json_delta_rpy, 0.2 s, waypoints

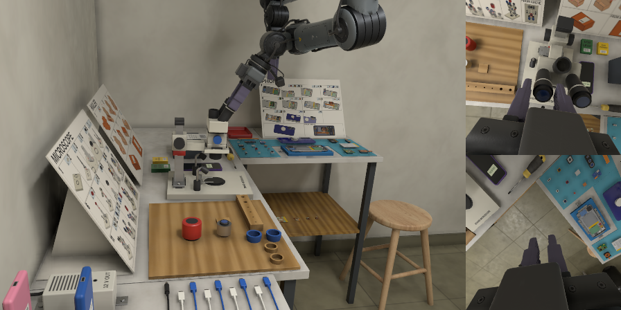R 300 -299 335, 0 0 -100, 0 -100 0, 17. L 331 35 283, 46 23 -85, 45 -90 0, 39. Base. Camera -65 1187 515, 30 -90 -31, -94 -33 5

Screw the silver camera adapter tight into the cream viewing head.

{"right": {"position": {"x": -0.4, "y": -0.5, "z": -0.1}}, "left": {"position": {"x": -14.7, "y": -3.5, "z": 15.1}, "rotation": {"roll": -0.3, "pitch": 0.1, "yaw": 0.3}, "grip": 0.49}}
